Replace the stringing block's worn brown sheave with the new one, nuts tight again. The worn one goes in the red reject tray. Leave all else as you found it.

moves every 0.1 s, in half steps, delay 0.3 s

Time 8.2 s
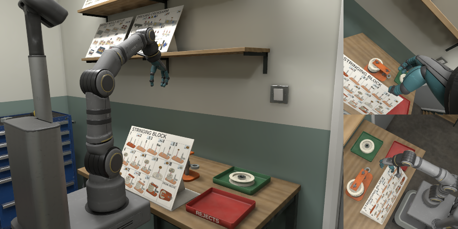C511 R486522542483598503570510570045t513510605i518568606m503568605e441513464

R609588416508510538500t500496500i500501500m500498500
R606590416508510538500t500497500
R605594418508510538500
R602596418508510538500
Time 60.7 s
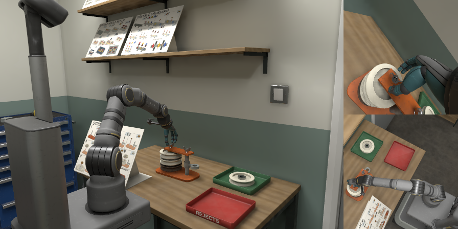C511 R496603597500600500554500584043t513510605i518565605m504567605e450529508

Rt500501500i500499500m500499500
Rt500504500i500497500m500499500
Rt500501500i500501500
Rt500502500i500497500m500497500
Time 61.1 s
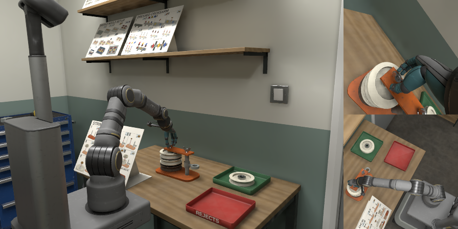C511 R496605597500600500554500584036t513514605i518563605m504563605e450530509

Rt500505500i500494500m500495500
Ri500494500m500495500
Rt500505500i500494500m500495500
Rt500505500i500494500m500495500
Rt500505500i500494500m500495500
Rt500505500i500494500m500495500
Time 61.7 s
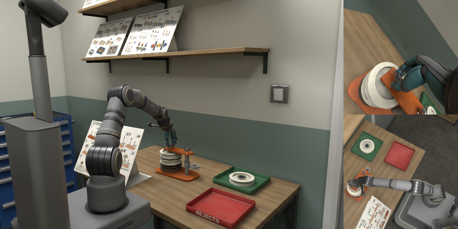C511 R496606597500600500554500584025t513520605i518557606m504558605e450530509

Rt500499500i500499500m500495500
Rt500503499i500496499m500499500
Rt500508498i499494498m500499499
Rt501514496i499491497m500498498
